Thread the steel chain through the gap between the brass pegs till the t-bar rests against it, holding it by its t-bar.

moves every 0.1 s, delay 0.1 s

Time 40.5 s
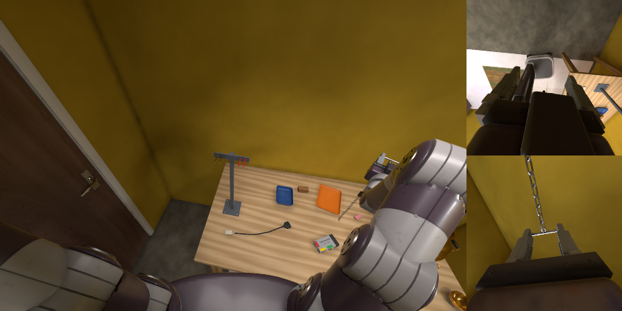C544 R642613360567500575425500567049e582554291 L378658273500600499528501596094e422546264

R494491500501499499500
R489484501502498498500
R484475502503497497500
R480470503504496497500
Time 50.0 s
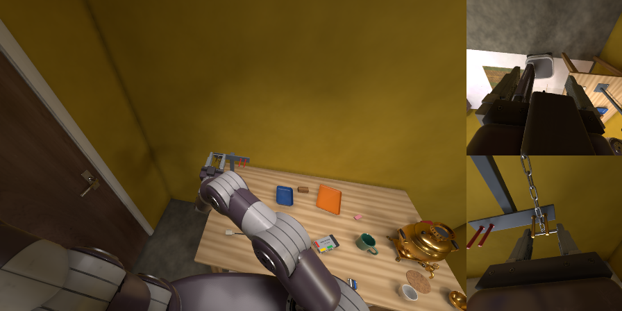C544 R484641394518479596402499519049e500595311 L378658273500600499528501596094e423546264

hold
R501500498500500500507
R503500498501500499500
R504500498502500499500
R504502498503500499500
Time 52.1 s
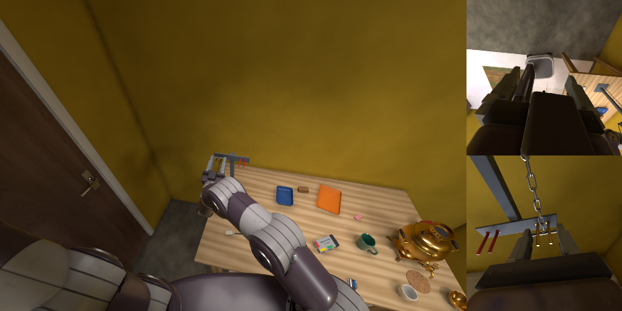C544 R485646394518472594402501519050e499603313 L378659273500600499528501596094e423546264

hold
hold
hold
hold
hold
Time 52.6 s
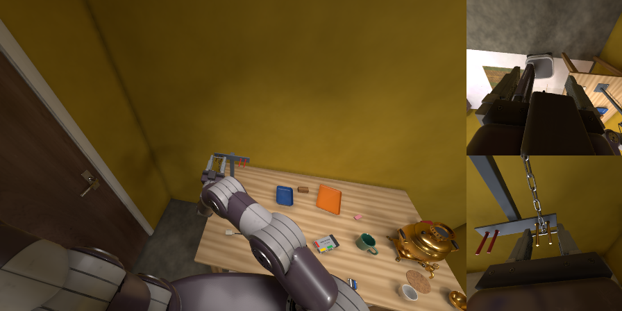C544 R484646394518473595402501519050e499603313 L378658273500600499528501596094e423546264

R502499498
R502499498500500500510
R502499498500500500507
R501500498500500500514
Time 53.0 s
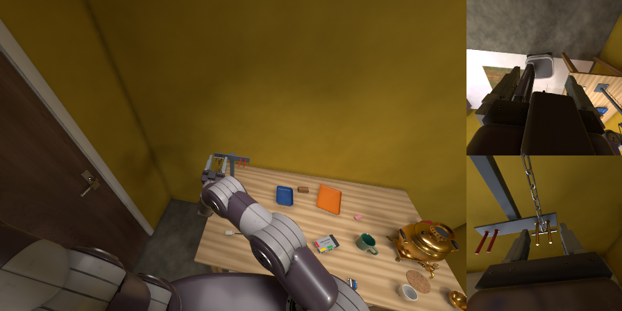C544 R485645394518473595402501519059e499603313 L378658273500600499528501596094e423546264

R501501497
R501501494
R499500485
R497500476
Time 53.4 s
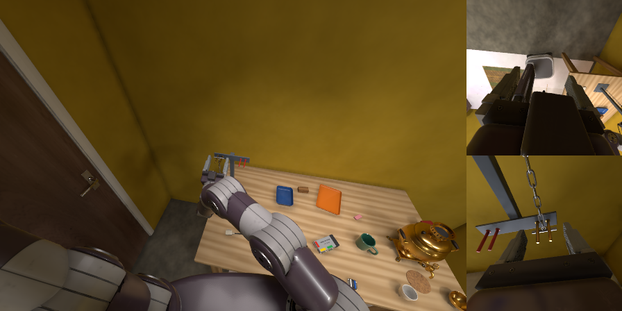C544 R484645392518473595402501519074e499602312 L378658273500600499528501596094e423546263

R495499466
R493500458
R493500458
R494500464
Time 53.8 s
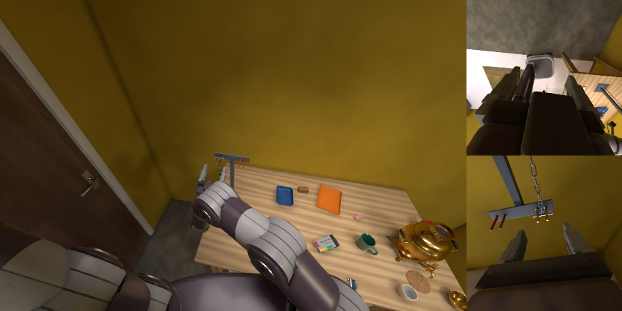C544 R481645377517473595402501518074e494599305 L378658273500600499528501596094e423546264

R497500474
R499500483
R500501491
hold
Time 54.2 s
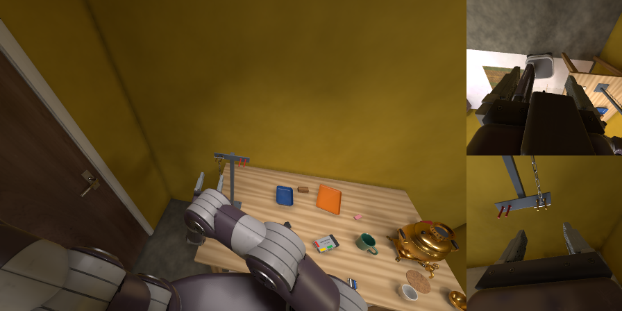C544 R479645367517473595402501518074e490597298 L378658273500600499528501596094e423546264

hold
hold
hold
hold
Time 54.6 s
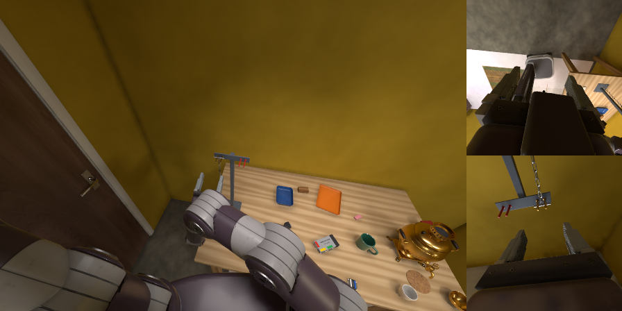C544 R479645367518473595402501519074e490597298 L378658273500600499528501596094e423546264

hold
hold
hold
hold
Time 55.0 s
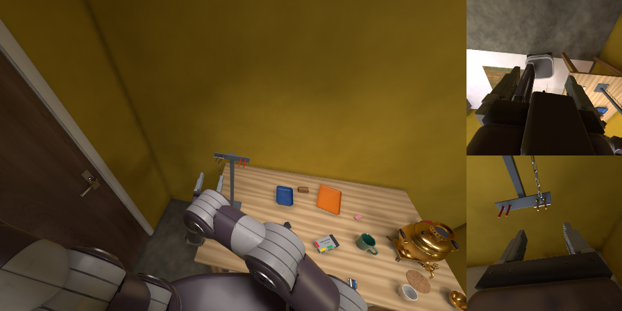C544 R479645367518473595402501519074e490597298 L378658273500600499528501596094e423546264

done
